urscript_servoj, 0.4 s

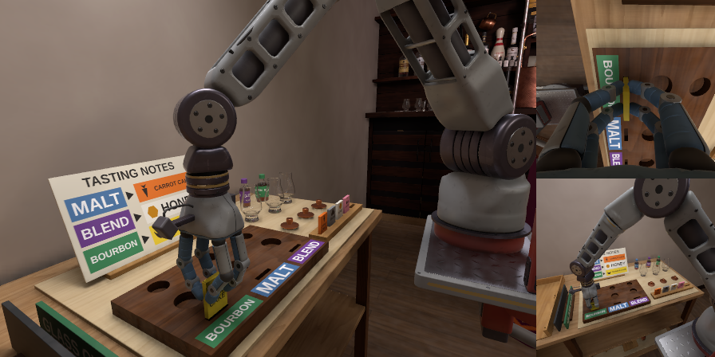R joints -52 36 101 -1 43 53, 650 444 81, 1 0 -100, 100 -2 1, 2, tips 18 -8 146, 18 10 146, -18 9 146, -18 -9 146. Torso joints 377. Base. Camera 361 754 336, 51 -84 -21, -86 -51 -3
servoj([-0.8997, 0.6232, 1.7639, -0.0128, 0.7444, 0.9244])
rq_move(251)
set_thumb([0.018, -0.008, 0.146])
set_index([0.018, 0.010, 0.146])
set_middle([-0.018, 0.009, 0.146])
set_ring([-0.018, -0.009, 0.146])
set_torso([0.377])
set_base([0.000, 0.000, 0.0000])

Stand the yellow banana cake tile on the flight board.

servoj([-0.8992, 0.6387, 1.7686, -0.0139, 0.7250, 0.9249])
rq_move(255)
set_thumb([0.018, 0.009, 0.137])
set_index([0.018, -0.016, 0.132])
set_middle([-0.018, -0.014, 0.134])
set_ring([-0.018, 0.014, 0.133])
